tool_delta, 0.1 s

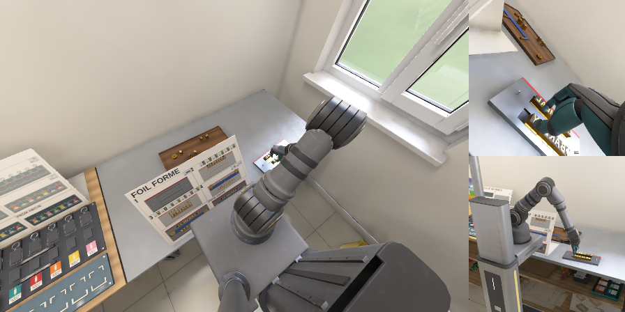R 204 714 442, -1 100 2, -64 -2 76, 11, tips 13 23 105, 13 56 106, 6 36 58. Base. Head -34 58. Camera 767, 0 84 54, 100 0 0

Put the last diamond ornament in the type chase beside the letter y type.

R515536437500500500503t500498500i500502499m500500504
